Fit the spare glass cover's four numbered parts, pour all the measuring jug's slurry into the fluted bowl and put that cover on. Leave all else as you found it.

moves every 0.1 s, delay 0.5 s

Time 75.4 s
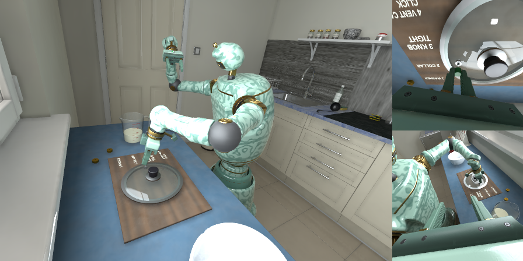C524 R473531508526557422405500468062e469565579 L454617411470595495518500402015e522553364

L500502500
hold
hold
L500502500
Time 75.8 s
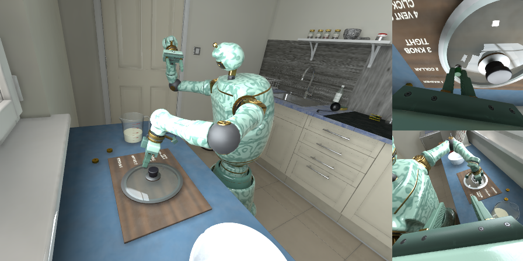C524 R473531508526557422405500468062e469565579 L454621411470595495518500402015e522554364

L500504500
L500506500
L500508500
L500510500
L500512500
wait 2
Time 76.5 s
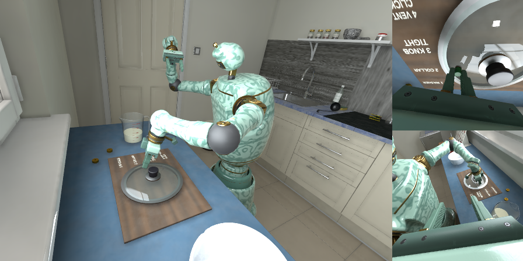C524 R474531508526557422405500468062e469565579 L454621411469595494518500402015e521555364

L501507500
L501505500
L501502500
L500501500
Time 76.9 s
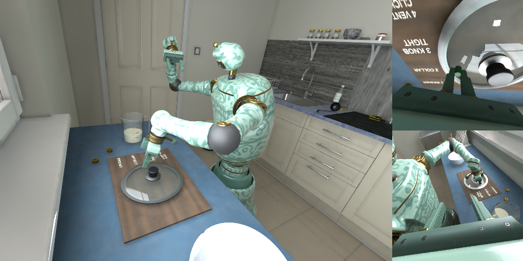C524 R474531508526557422405500468062e469565579 L454622411468595494518500402015e521555364

L500500500500500499500
hold
hold
hold
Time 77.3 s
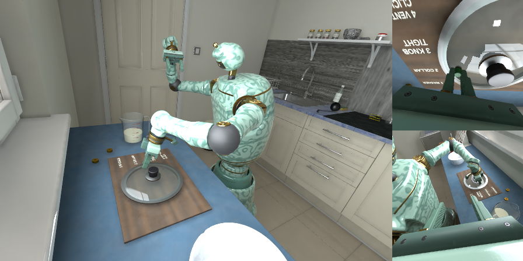C524 R474531508526557422405500468062e469565579 L454622411469595494518500402015e521555364

hold
hold
hold
hold
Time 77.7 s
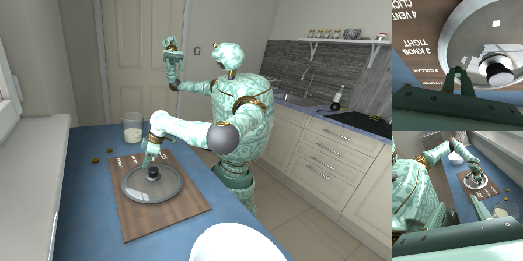C524 R473531508526557422405500468062e469565579 L454622411470595494518500402015e521555364

L500500500500500500511
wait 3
L501499500
L501496500
L501493500
L500489500
L499486500
L499488500
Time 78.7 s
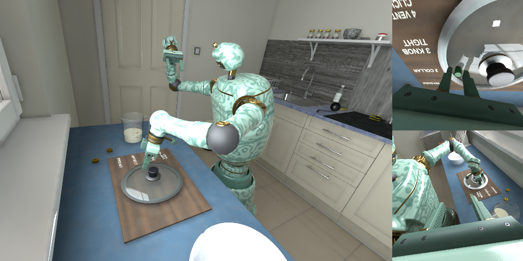C524 R473531508526557422405500468062e469565579 L454622411470595494518500402026e521555364

L499493500
L499496500
hold
hold
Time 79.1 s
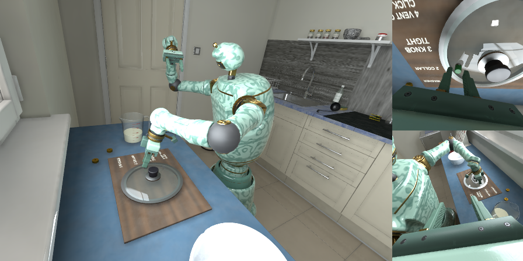C524 R473531508526557422405500468062e469565579 L454619411470595494518500402026e521554364

L501500500500500500474
hold
hold
hold
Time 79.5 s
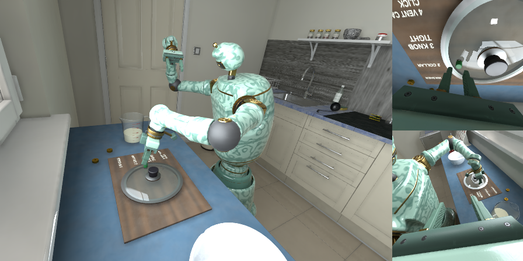C524 R473531508526557422405500468062e469565579 L453616411470595494518500402026e521552364

hold
L500501500
L500503500
L500506500
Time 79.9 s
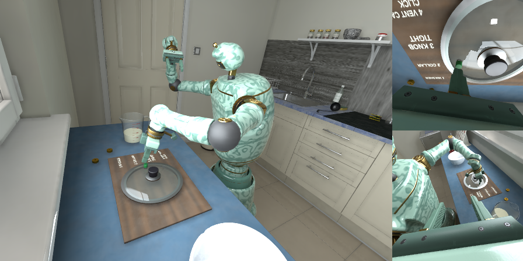C524 R473531508526557422405500468062e469565579 L453616411470595494518500402000e521552364

L500507500
L500507500
L500507500
L500510500
L500512500
hold
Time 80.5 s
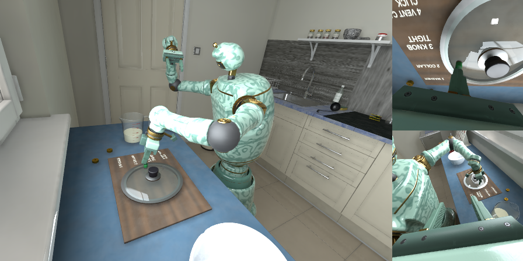C524 R473531508526557422405500468062e469565579 L453618411470595494518500402000e521553364

hold
L500508500
L501504500
L501497500
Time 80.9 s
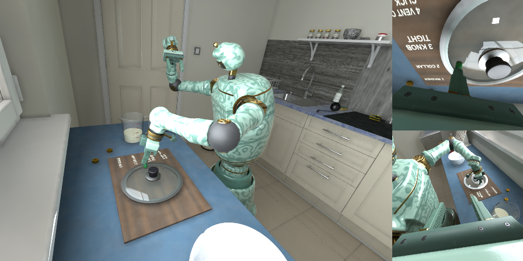C524 R474531508526557422405500468062e469565579 L453618411469595494518500402000e521553364

L502490501
L502486501
L501487500
L500492500
